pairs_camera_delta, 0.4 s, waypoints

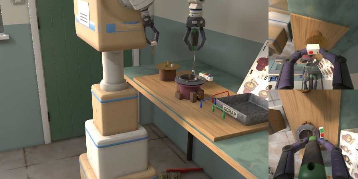R 289 -201 1568, 1 94 33, 98 -8 18, 20, tips 0 -19 146, 0 18 146. L 105 -272 1859, 30 95 -7, 80 -21 56, 31, tips 0 24 146, 0 -23 146. Base. Camera 591, -1 -94 -34

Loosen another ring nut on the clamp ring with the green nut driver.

R: position x=+0 y=-7 z=-2 rotation rx=+0.1 ry=+0.2 rz=+0.2 grip=-15 thumb thumb_x=+0 thumb_y=+25 thumb_z=-12 index index_x=+0 index_y=-35 index_z=-19 | L: position x=+0 y=+0 z=+0 rotation rx=+0.1 ry=+0.0 rz=+0.0 grip=-15 thumb thumb_x=+0 thumb_y=-12 thumb_z=-4 index index_x=+0 index_y=+16 index_z=-6 | base forward=+0 left=+0 turn_left=+0.0
